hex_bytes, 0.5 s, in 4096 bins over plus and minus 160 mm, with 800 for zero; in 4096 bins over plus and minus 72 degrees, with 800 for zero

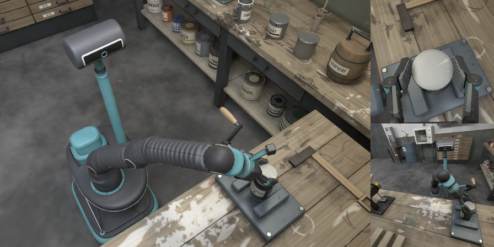R 259 813 443, 73 65 20, 26 0 -97, 59. Camera 990, 0 79 62, 100 0 0

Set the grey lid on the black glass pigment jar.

7CC8038218008008007B2
